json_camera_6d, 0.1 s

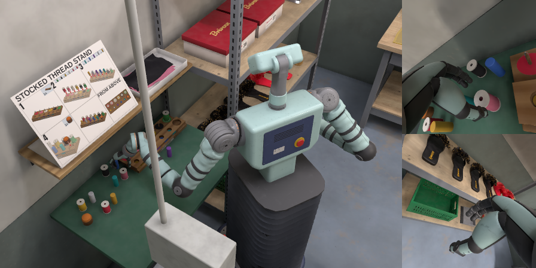R 486 9 2147, 2 71 71, -44 -63 64, 55, tips 13 5 105, 18 73 105, 3 73 106. L -370 149 1930, 3 70 71, 100 -3 -1, 52, tips 13 -7 105, 18 -71 106, 4 -71 105. Base. Camera 1544, -2 -71 -71
{"right": {"position": [0.486, 0.009, 2.147], "rotation": [-0.896, 0.328, -0.300, -0.444, -0.627, 0.640], "gripper": 0.055, "thumb": [0.013, 0.005, 0.105], "index": [0.018, 0.073, 0.105], "middle": [0.003, 0.073, 0.106]}, "left": {"position": [-0.370, 0.149, 1.930], "rotation": [-0.015, -0.710, 0.704, 0.999, -0.031, -0.010], "gripper": 0.052, "thumb": [0.013, -0.007, 0.105], "index": [0.018, -0.071, 0.106], "middle": [0.004, -0.071, 0.105]}, "base": [0.000, 0.000, 0.000]}

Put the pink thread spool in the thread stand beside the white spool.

{"right": {"position": [0.486, 0.009, 2.147], "rotation": [-0.896, 0.327, -0.301, -0.444, -0.627, 0.641], "gripper": 0.056, "thumb": [0.013, 0.005, 0.105], "index": [0.018, 0.074, 0.105], "middle": [0.003, 0.074, 0.106]}, "left": {"position": [-0.371, 0.150, 1.931], "rotation": [-0.015, -0.710, 0.704, 0.999, -0.031, -0.010], "gripper": 0.052, "thumb": [0.013, -0.006, 0.105], "index": [0.018, -0.072, 0.106], "middle": [0.004, -0.071, 0.105]}, "base": [0.000, 0.000, 0.000]}
